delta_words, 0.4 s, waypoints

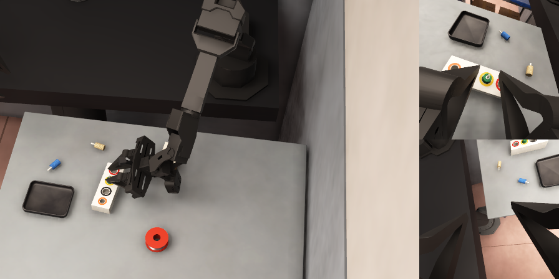R -420 1333 1044, 62 78 5, -4 10 -99, 66. L -153 1452 871, -76 65 11, 14 -1 99, 30. Camera 2351, 5 83 56, 100 -6 0

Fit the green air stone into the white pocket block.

R right 0 L right 1 down 21 tipaway 0
